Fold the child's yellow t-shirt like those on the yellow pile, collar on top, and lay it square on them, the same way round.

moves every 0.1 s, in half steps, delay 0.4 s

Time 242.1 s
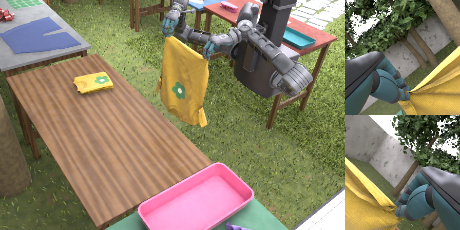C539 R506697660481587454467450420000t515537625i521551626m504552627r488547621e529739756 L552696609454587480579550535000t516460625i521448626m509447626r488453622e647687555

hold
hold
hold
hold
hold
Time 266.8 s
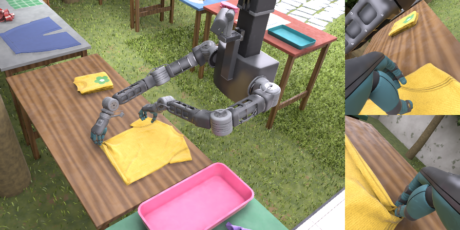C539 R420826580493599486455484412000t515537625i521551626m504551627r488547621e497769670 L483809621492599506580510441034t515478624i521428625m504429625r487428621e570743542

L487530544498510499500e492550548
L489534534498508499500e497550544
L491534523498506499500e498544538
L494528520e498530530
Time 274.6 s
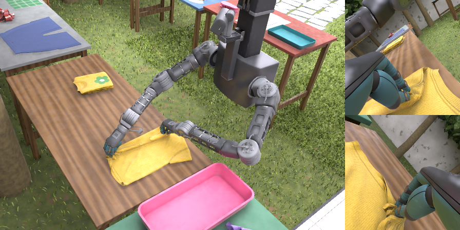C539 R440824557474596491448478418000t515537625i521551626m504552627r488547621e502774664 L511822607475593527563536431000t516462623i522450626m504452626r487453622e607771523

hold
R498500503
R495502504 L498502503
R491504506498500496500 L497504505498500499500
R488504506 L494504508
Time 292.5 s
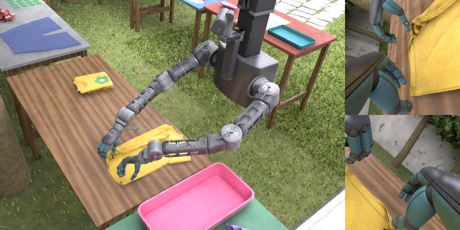C539 R438816550483595475445470422040t515520624i521574625m504574625r488574622e503772660 L466817516478591464588503452034t515478624i521429625m504429625r488429621e584757531

R517494529510508492500
R515506525508506491500
R512520518510506492500
R506530512509506494500
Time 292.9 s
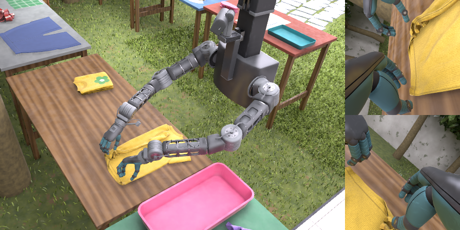C539 R441812555487598484441479422040t515519624i521575625m504574625r488575622e500770663 L466817516478591464588503452034t515478624i521429625m504429625r488429621e584757531

R504534505
R501532503
R502528501
R500524500
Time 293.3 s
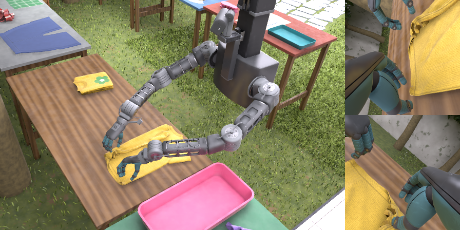C539 R444814560492599491436488424040t515519624i521575625m504574625r488575622e499771666 L465817516478591464588503452034t515478624i521429625m504429625r488429621e584758531

R501518498
R500512500
hold
hold
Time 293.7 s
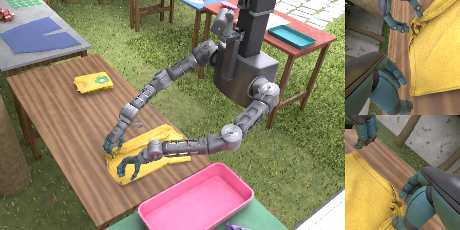C539 R444820560493599492435489425040t515519624i521575625m504574625r488575622e500773666 L466817516478591464588503452034t515478624i521429625m504429625r488429621e584758531

hold
hold
R497500501t500506500i500496500m500495500r500495500
R495502504
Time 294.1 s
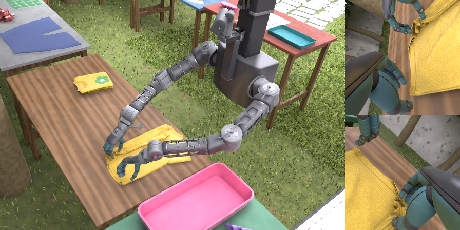C539 R445822560493599492435489425040t515519624i521575625m504574625r488575622e501774665 L466817516478591464588503452034t515478624i521429625m504429625r488429621e584758531

R496502502t500506500i500496500r500495500
Rt500505500i500496500m500495500r500495500
R499500497t500504500i500496500m500495500r500495500
Rt500504500i500496500r500495500
Rt500504500i500496500m500495500r500495500
R498500499t500504500i500496500m500495500r500495500
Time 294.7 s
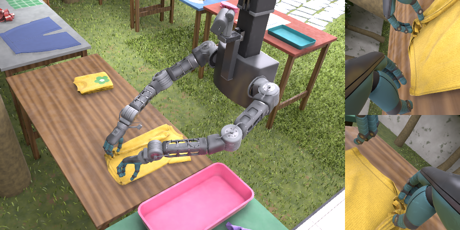C539 R444823561493599492435489425031t515525624i521571625m504569625r488570622e501774666 L465817516478591464588503452034t515478624i521429625m504429625r488429621e584758531

Rt500504500i500496500r500495500
Rt500504500i500496500m500495500r500495500
R498500499t500504500i500496500m500495500r500495500
Rt500505500i500496500m500495500r500495500
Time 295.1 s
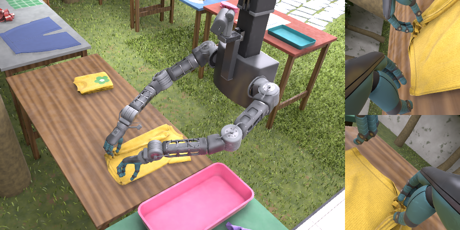C539 R444822560493599492435489425021t515529624i521566625m504564625r488565622e501773665 L466817516478591464588503452034t515478624i521429625m504429625r488429621e584758531

Rt500505500i500496500m500495500r500494500
Rt500505500i500496500m500495500r500494500
Rt500505500i500496500m500494500r500494500
Rt499506499i500495500m500494499r500494500
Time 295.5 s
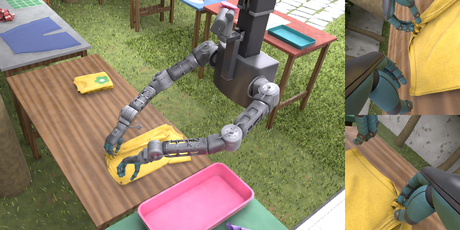C539 R443823560493599492435489425011t515534625i521561625m504558625r488558622e501773665 L466817516478591464588503452034t515478624i521429625m504429625r488429621e584758531

Rt499507499i500495500m500494499
Rt499508499i500495500
Rt500503499i500494499
Ri500493499m500497499
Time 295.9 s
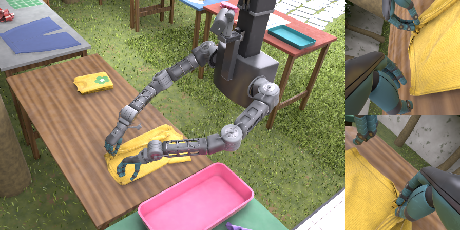C539 R443822560493599492435489425002t516538625i521557625m504553626r488551622e501773665 L466817516478591464588503452034t515478624i521429625m504429625r488429621e584758531

Rt501514495i499493497m500494497
R499500497t503531487i498486493m501490494
R500498493497500501500t505544476i497479488m501486491
R502498487496500502500t506546474i497479488m501484491
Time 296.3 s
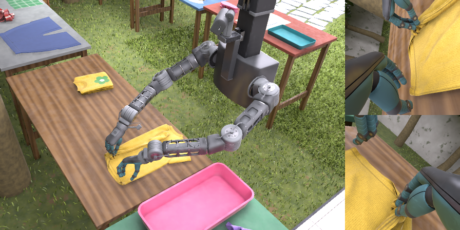C539 R443822560493599492435489425000t515539626i522553626m504552627r488547622e501773665 L466817516478591464588503452034t515478624i521429625m504429625r488429621e584758531

R502498482495500504500
R503498478495500504500
R501496477494500505500
R501496477494500505500
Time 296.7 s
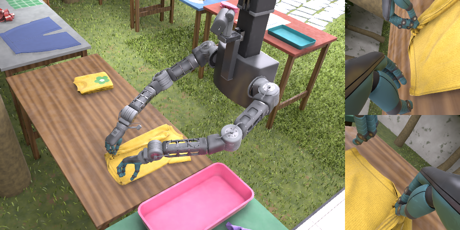C539 R443822559493599491435489425000t515541625i521547625m505552627r488547622e501773664 L466817516478591464588503452034t515478624i521429625m504429625r488429621e584758531

R503496478494500505500
R502496480494500505500
R501498481495500504500
R500498486498500503500
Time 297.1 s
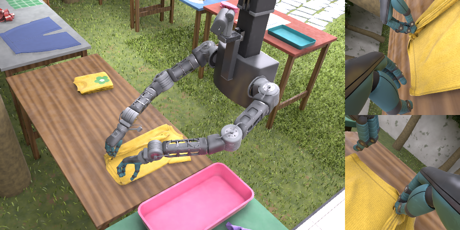C539 R443822555490599488435484425000t515542625i522548625m505553627r488547622e502773662 L466817516478591464588503452034t515478624i521429625m504429625r488429621e584758531

R501498488498500503500
hold
hold
hold
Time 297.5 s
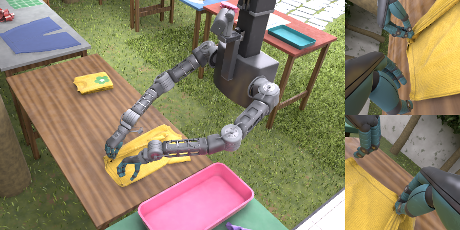C539 R444821551486598484436479426000t515542625i522548625m505553627r488547622e504773659 L466817516478591464588503452034t515478624i521429625m504429625r488429621e584758531

hold
hold
R501502496
R502504494
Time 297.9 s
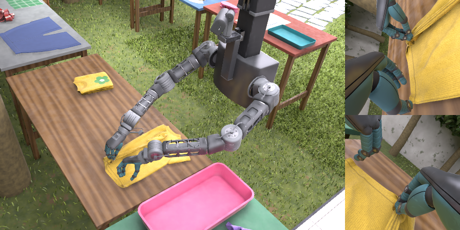C539 R444821549485597483436477426000t515542625i522548625m505553627r488547622e504773658 L466817516478591464588503452034t515478624i521429625m504429625r488429621e584758531

R505508489
R506510487
R506514487
R502514489
R501516491501500498500
R503516492
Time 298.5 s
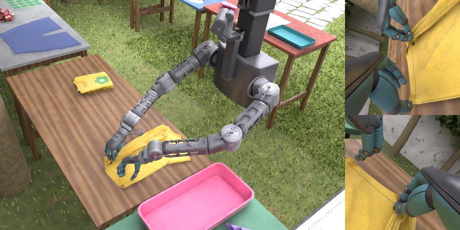C539 R444822548485597483436477426000t515542625i522548625m505553627r488547622e505773657 L466817516478591464588503452034t515478624i521429625m504429625r488429621e584758531

R501514496501500498500
R499512497
hold
hold
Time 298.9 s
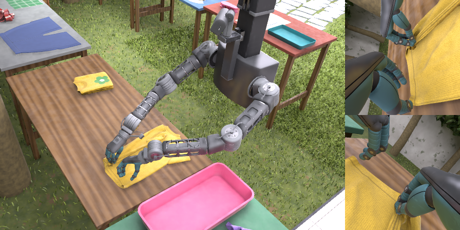C539 R445825546485598483436478426000t515542625i522548625m505553627r488547622e507772653 L466817516478591464588503452034t515478624i521429625m504429625r488429621e584758531

hold
Ri497479488
Rt505536480i498484491m500487492r499503500
Rt501511494i499501498m499502497r499512501
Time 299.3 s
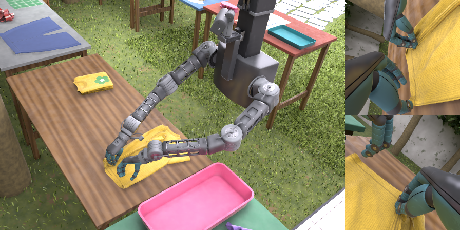C539 R445827545486598484436479426000t515542625i522548625m505553627r488547622e508772651 L466817516478591464588503452034t515478624i521429625m504429625r488429621e584758531

Rt500486499i500516501m499512498r499521500
Rt500478500i500516500m500517499r500521500
Rt500474500i500519500m501518499r501513499
Rt500485500m501510500r501507500
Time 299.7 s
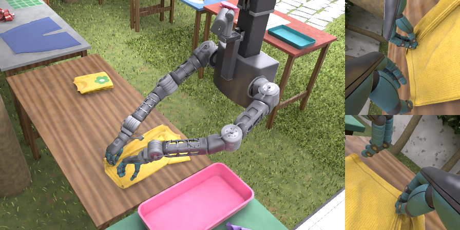C539 R445827545486598484436479426000t515543625i521550625m504553627r487548622e508772651 L466817516478591464588503452034t515478624i521429625m504429625r488429621e584758531

Rt500492500i500506500m500503500
L500500500
Rt500498501i500501501
Rt500506500i500499500r500496500
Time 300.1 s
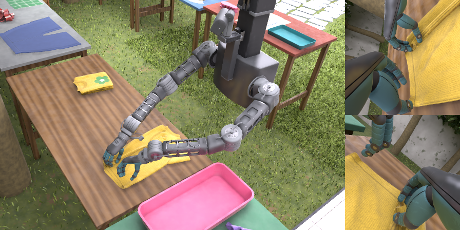C539 R445827545486598484436479426032t515523624i521568625m504571625r487570622e508772651 L465817516478591464588503452034t515478624i521429625m504429625r488429621e584758531

Rt500512498i500496499m500499499
Rt501518496i500492498m500497499
Rt501513497i500494499
Rt500505500i500498500r500499500
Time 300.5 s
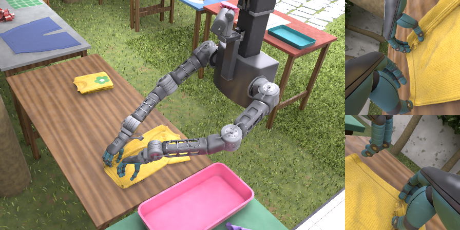C539 R445827545486598484436479426037t515520624i521573625m504572625r488572622e508772651 L465817516478591464588503452034t515478624i521429625m504429625r488429621e584758531

R500494500t500498502r500498500
R500488500t499495502i500502501m500499501r500497500
R500476500500498500500r500497500
R500464500500496500500t499497501r500497500
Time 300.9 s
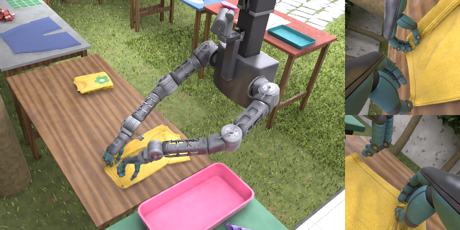C539 R445827545486598484436479426016t516536621i521565624m504569624r488568622e508772651 L465817516478591464588503452034t515478624i521429625m504429625r488429621e584758531

R502456501500492500500t499490501i500504500m500503500r500507500
R504456505500488500500m500503500
R506458512500486500500e478492529
R509458518500482500500e475494536
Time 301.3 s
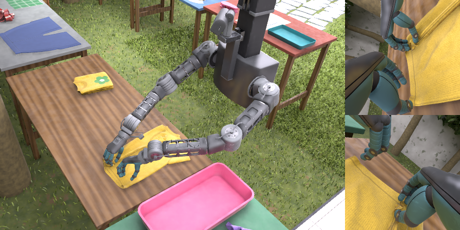C539 R445824545486598484437479425021t515532623i521567625m504568625r488565622e507772652 L466817516478591464588503452034t515478624i521429625m504429625r488429621e584758531

R513462526501482498500e475496543
R516466530501482498500
R516474526500486500500
R511484520500490500500
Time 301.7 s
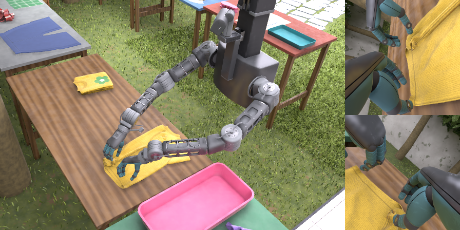C539 R446815547487598482443478420033t514523624i521571625m504571625r488572622e504770656 L466817516478591464588503452034t515478624i521429625m504429625r488429621e584757531

R506492512
hold
hold
hold
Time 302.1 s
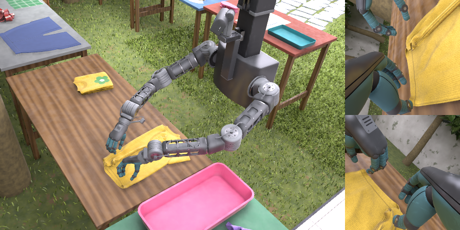C539 R449808552489598481453479414034t514523624i521571625m504571625r488572622e499770665 L465817516477591464588503452034t515478624i521429625m504429625r488429621e584757531

R504500501500498500500
R511498502500496500500
R522498508501494498500
R532496510503492499500
R546494515503488499500
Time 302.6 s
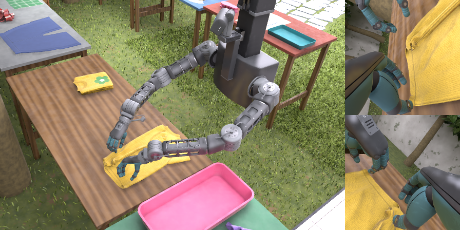C539 R450808553490598481454479414034t514523624i521571625m504571625r488572622e499770667 L465817516478591464588503452034t515478624i521429625m504429625r488429621e584757531

R556494517503484499500
R568496520503480499500
R578494520504478498500
R584496519504478498500
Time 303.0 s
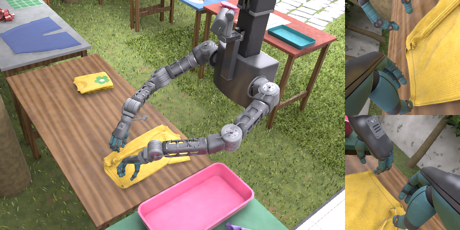C539 R454807554491598482457480412034t514523624i521571625m504571625r488572622e498771670 L465817516478591464588503452034t515478624i521429625m504429625r488429621e584757531

R585496517504478498500
R585498515504476498500
R586500513504476498500e497502515
R585500510506478499500
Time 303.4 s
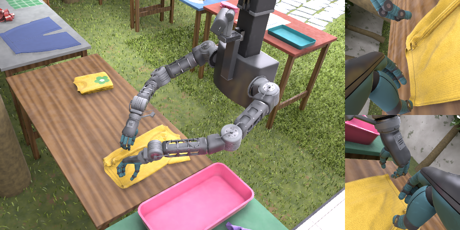C539 R467806558494598483469482407034t514523624i521571625m504571625r488572622e498774677 L465817516478591464588503452034t515478624i521429625m504429625r488429621e584757531

R585500510506478499500
R589500505506478499500
R592504500506480499500
R596506498506480499500
